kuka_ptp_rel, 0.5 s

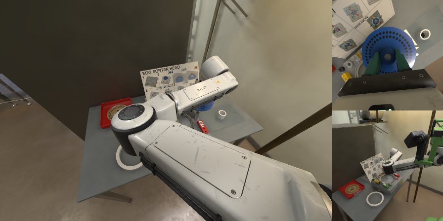R joints -28 75 98 120 124 78 -54, 807 -249 1030, 28 -24 -93, -64 -77 0, 43. Torso joints 525. Base. Camera 509 154 1444, 57 -35 -75, -52 -85 0

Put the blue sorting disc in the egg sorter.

PTP_REL {A1 -18.10, A2 -0.78, A3 4.42, A4 8.35, A5 1.64, A6 -2.12, A7 6.12}
GRIP(33.2)
